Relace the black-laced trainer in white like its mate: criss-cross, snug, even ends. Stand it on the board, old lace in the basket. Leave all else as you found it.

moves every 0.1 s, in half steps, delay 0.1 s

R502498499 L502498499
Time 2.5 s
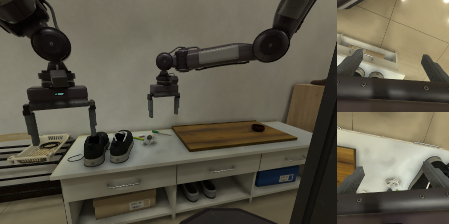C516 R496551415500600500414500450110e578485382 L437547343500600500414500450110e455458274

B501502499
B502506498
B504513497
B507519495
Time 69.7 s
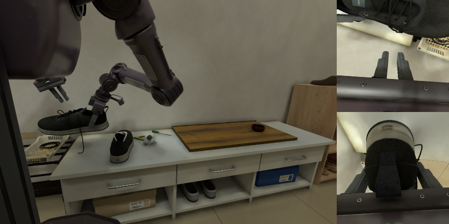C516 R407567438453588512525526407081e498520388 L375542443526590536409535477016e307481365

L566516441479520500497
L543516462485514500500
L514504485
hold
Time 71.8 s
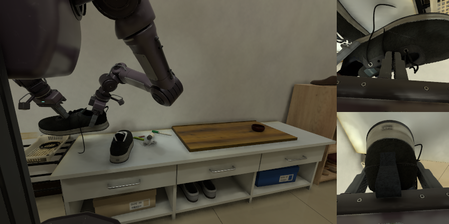C516 R407567439454588513524526407081e498520388 L384557425520583552404506528003e302488355

hold
hold
hold
hold
L496490495
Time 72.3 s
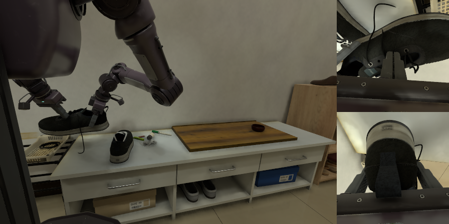C516 R407567439454588513524526407081e498520388 L384557425521583552404506528001e302488354

L493478490
L491468492498496499500
L489460497495494497500
L485456500494494495500
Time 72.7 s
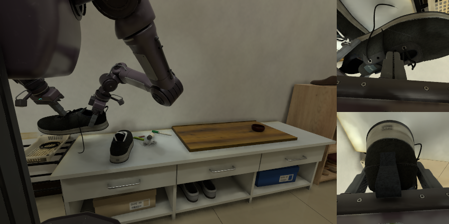C516 R406566438453587512525526407081e498520388 L383552423520583551404507526001e301486354

L484454503494494495500
L484456503494492495500
L484456503494492495500
L485456505494494495500e492474502
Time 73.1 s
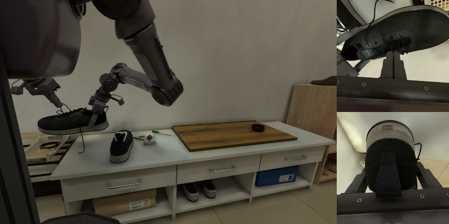C516 R407567438453587512525526407081e499520388 L379543424521585549403512521001e299481354

L485456505494494495500
L484456503494492495500
L484456503494492495500
L484456503496492495500
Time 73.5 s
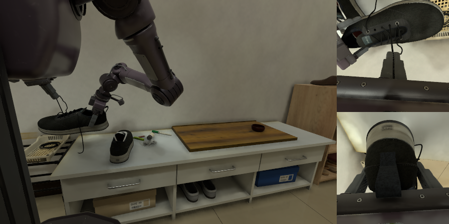C516 R407567438453587512525526407081e499520388 L375534425521586546402516515001e298476354

L484456503494492495500
L486458502494494495500
L487456504496494495500e498468501
L485456505494492495500e493458498
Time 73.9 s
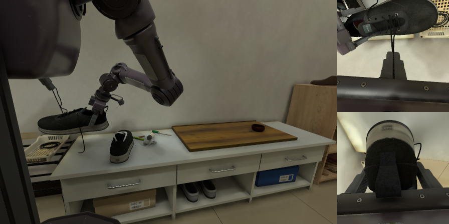C516 R407567438453587512525526407081e499520388 L372525426522587544403521509001e297471354

L483454505494492495500e493456496
L486458502494494495500e495460497
L486458502494494495500e499462496
R500494500 L484456503494492495500e498458494
